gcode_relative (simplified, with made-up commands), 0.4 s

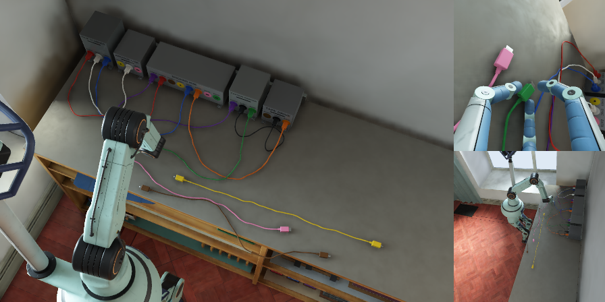R 444 226 841, 18 71 -68, 92 11 37, 32, tips 0 -23 146, 21 12 147, -21 13 147. Base. Camera -206 -454 2512, 41 15 -90, 36 -93 0

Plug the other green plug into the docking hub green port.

G91 G1 X-0.3 Y0.0 Z-0.5 A0.0 B0.0 C0.0 S4.6
M100 (thumb) 0.0 15.1 -4.8
M100 (index) -16.6 -9.5 -7.1
M100 (middle) 16.5 -9.6 -7.6
